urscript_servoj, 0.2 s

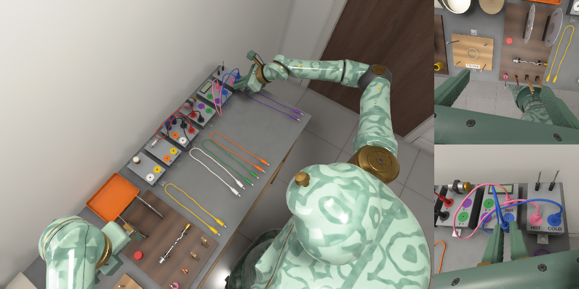R joints 101 70 -98 99 -113 42 2, 627 -362 108, 65 25 -71, 36 -93 1, 11. L joints -4 125 37 111 164 -112 75, 415 328 314, 0 0 -100, 0 -100 0, 110. Torso joints 237. Base. Camera 215 219 974, 30 -34 -89, -74 -67 0
servoj([1.7577, 1.2283, -1.7188, 1.7311, -1.9664, 0.7369, 0.0368]) # right
rq_move(230) # right
servoj([-0.0738, 2.1839, 0.6498, 1.9314, 2.8588, -1.9612, 1.3051]) # left
rq_move(0) # left
set_torso([0.237])
set_base([0.000, 0.000, 0.0000])

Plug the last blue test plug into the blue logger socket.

servoj([1.7538, 1.1412, -1.7240, 1.6369, -1.9473, 0.7224, 0.0335]) # right
rq_move(254) # right
servoj([-0.0715, 2.1842, 0.6498, 1.9327, 2.8601, -1.9618, 1.3066]) # left
set_base([0.000, 0.000, -0.0001])
